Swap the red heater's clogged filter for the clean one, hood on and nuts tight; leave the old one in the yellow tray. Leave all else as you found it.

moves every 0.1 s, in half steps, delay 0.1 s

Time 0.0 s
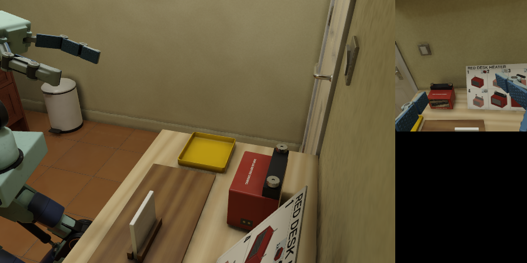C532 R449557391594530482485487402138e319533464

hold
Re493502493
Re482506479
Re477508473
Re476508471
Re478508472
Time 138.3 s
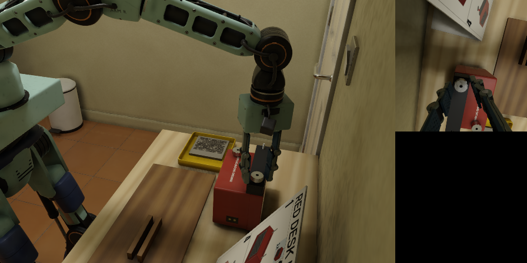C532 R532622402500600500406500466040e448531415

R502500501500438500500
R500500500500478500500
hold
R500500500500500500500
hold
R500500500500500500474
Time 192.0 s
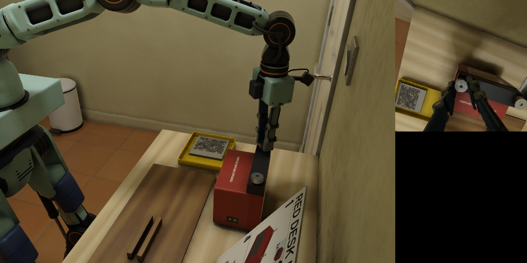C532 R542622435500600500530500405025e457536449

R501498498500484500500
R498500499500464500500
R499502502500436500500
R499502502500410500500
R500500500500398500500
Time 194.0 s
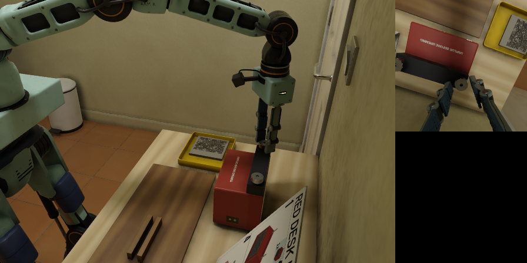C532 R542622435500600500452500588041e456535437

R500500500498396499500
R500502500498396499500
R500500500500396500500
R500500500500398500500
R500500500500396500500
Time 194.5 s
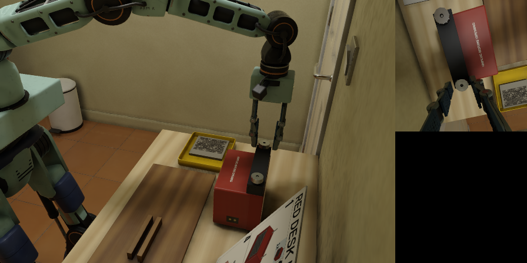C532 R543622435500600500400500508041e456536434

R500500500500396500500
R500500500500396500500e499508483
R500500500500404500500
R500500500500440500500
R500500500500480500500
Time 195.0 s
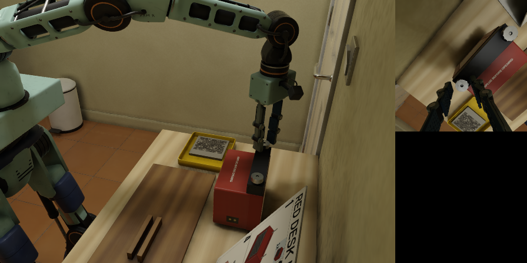C532 R542622435500600500434500425041e456538430

hold
hold
R500500500500502500473
hold
hold
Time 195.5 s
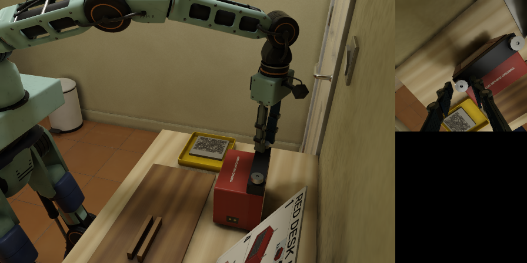C532 R542622435500600500436500423038e456538430

hold
hold
hold
R502500501500504500500
R502500501500532500500
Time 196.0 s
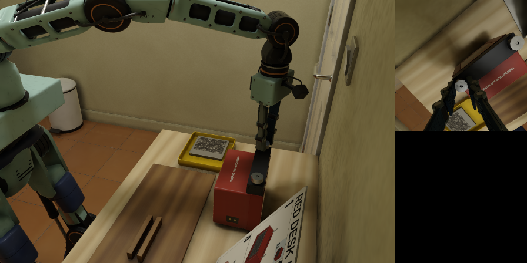C532 R542622435500600500435500424026e456538431

R502500501500566500500
R502500501500590500500
R502500501500604500500
R502500501500610500500
R502500501500608500500
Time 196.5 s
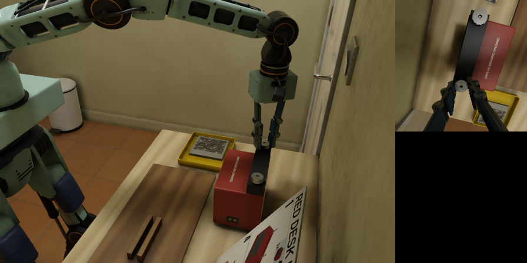C532 R542622435500600500400500496026e456536433

R503500502500610500500
R503500502500612500500
R503500502500610500500
R503500502500610500500
R503500502500610500500
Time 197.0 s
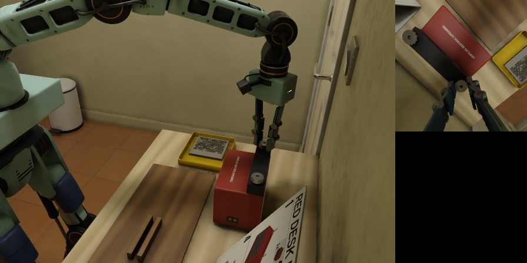C532 R542622435500600500447500585026e456535437

R503500502500608500500
R504500500501610498500
R504500500501612498500
R504500500501610498500
R504500500501610498500
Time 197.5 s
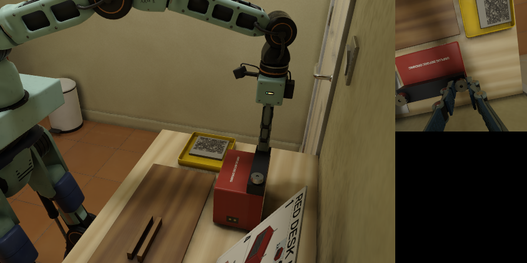C532 R542622435499600500545500589026e456535440

R504500500501612498500
R504500498500610500500
R504500498498610499500
R503500499498612499500
R503500499498610499500
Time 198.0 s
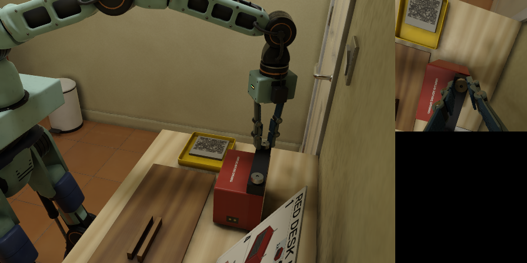C532 R542622435500600500599500516026e457535444

R503500499500608500500
R501500498500610500500
R501500498500610500500
R501500498500610500500
R501500498500602500500
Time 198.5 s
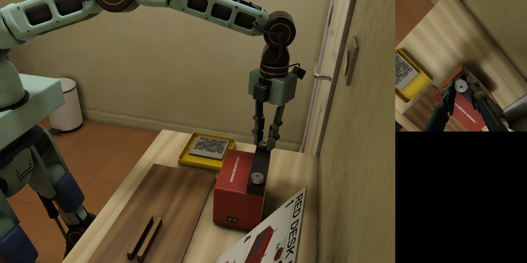C532 R542622435500600501555501416026e457535448

R500500500500562500500
R500500500500522500500
hold
hold
R500500500500484500514
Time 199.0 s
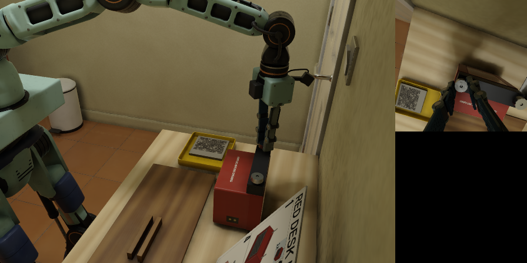C532 R542622435500600500530500405026e457535449

R500500500500464500500
R500500500500434500500
R500500500500406500500
R500500500498394499500
R500500500498392499500
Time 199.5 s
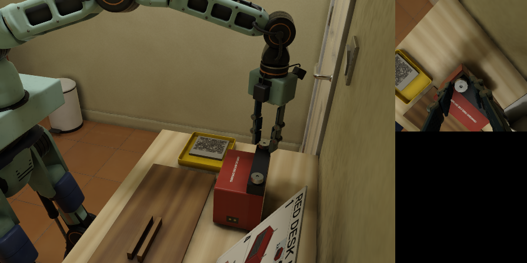C532 R542623435500600500583500445040e457535447

R500500500500394500500
R501500498500394500500
R500500500500394500500
R500500500499392502500
R500500500499392502500
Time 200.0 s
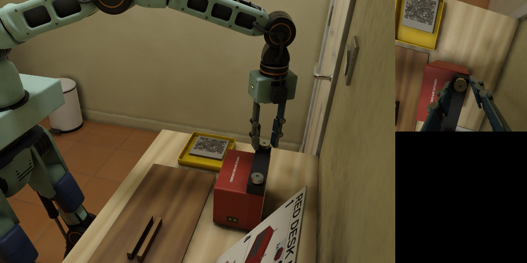C532 R542622435500600500590500543040e457535443

R500500500500394500500
R498500499500394500500
R500500500500392500500
R500500500500394500500
R500500500500392500500
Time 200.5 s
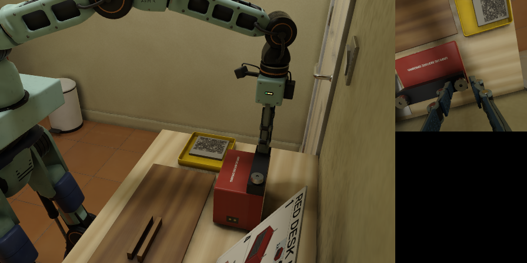C532 R542623435500600500521500598040e457535440

R500500500500392500500
R500500500500394500500
R502500501500394500500
R500500500500392500500
R500500500500392500500
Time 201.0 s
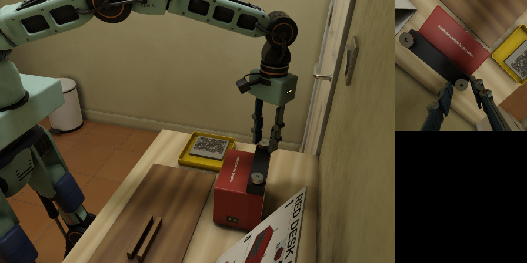C532 R543622435500600500421500561040e456535436

R500500500500394500500e500506481
R500500500500392500500
R500502500500392500500
R500500500500394500500
R500500500500392500500
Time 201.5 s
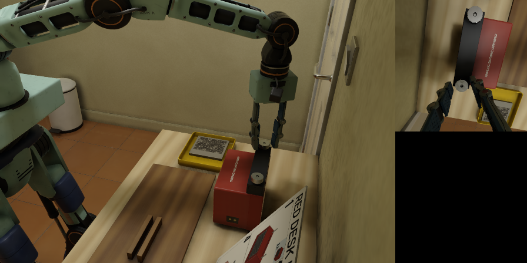C532 R542622435500600500407500464040e456537432

R500500500500394500500
R500502500500400500500
R500500500500438500500
hold
hold
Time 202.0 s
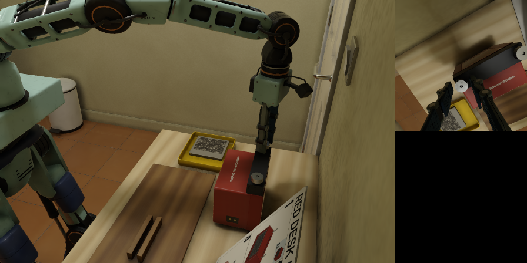C532 R542622435499600500451500413040e456538430

hold
R500500500500500500460
hold
hold
hold
hold
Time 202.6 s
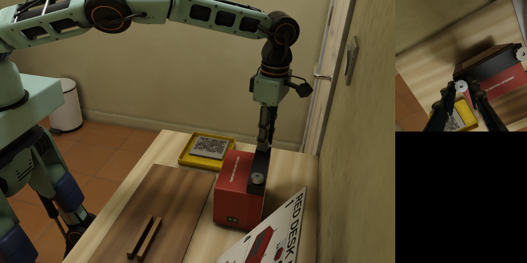C532 R542622435499600500451500413026e456538430

hold
R500500500501506498500
R500500500501534498500
R500500500500564500500
R501500503500586500500
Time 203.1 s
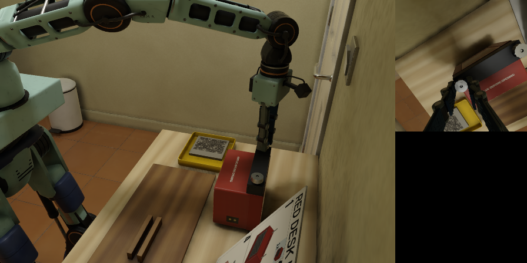C532 R542622435500600500441500419026e456537430

R501500503500598500500
R501500503500600500500
R502500501500602500500
R502500501500602500500
R503500502500602500500
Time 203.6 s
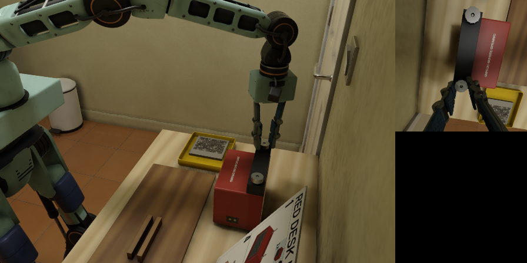C532 R542622435500600500400500505026e456536434

R503500502500602500500
R503500502500602500500
R503500502501604498500
R503500502501602498500
R503500502500604500500
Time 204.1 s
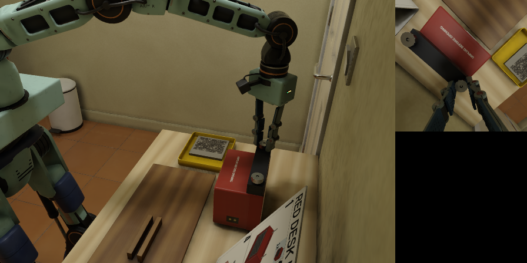C532 R542622435500600500449500586026e456535437

R504500500500602500500
R504500500501602498500
R504500500501602498500
R504500500501602498500
R504500500501600498500
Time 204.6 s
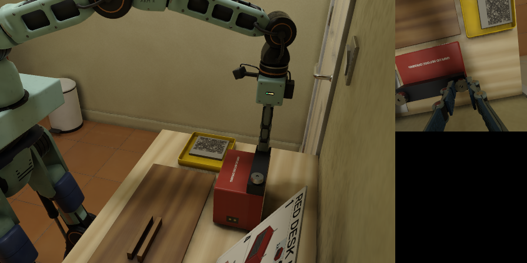C532 R542622435499600500533500594026e457535440

R504500500500592500500
R504500498500582500500
R504500498499570497500
R504500498498562499500
R504500498498554499500
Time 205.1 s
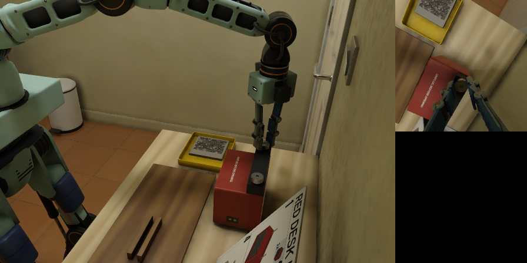C532 R542623436500600500594500534026e457535444

R503500499498548499500
R501500498500544500500
R501500498500542500500
R501500498500540500500
R501500498498538499500
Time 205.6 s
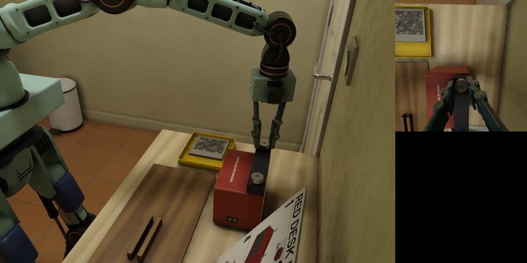C532 R542623436500600501600500490026e457535445

R501500498498536499500
R501500498500534500500
R501500498500534500500
R502500501500534500500
R502500501500534500500
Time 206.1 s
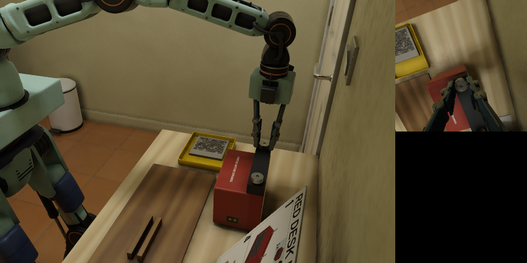C532 R542623435500600500591500458025e457535446

R502500501500534500500
R502500501500534500500
R500500500501534498500
R500500500501526498500
R500500500500518500500
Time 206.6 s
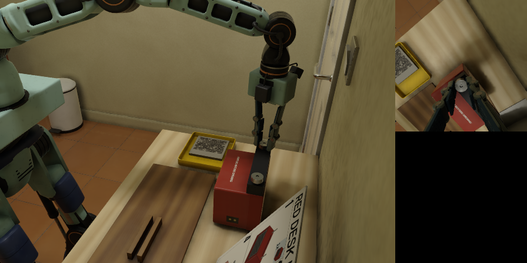C532 R542623435500600501576500435024e457535447

R500500500500498500500
hold
hold
hold
hold
R500500500500498500522
